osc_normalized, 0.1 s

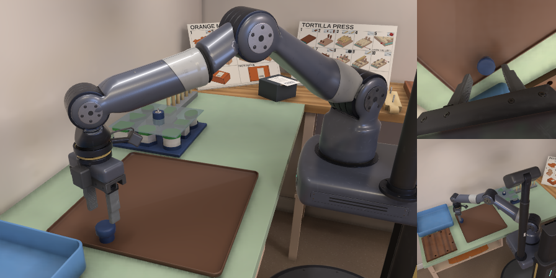R 518 458 78, 0 0 -100, -95 31 0, 59. Base. Camera 112 972 537, 30 -85 -44, -94 -33 0

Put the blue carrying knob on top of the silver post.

[-0.001, -0.001, -0.051, 0.000, 0.000, 0.000, -0.06, 0.000, 0.000, 0.000]
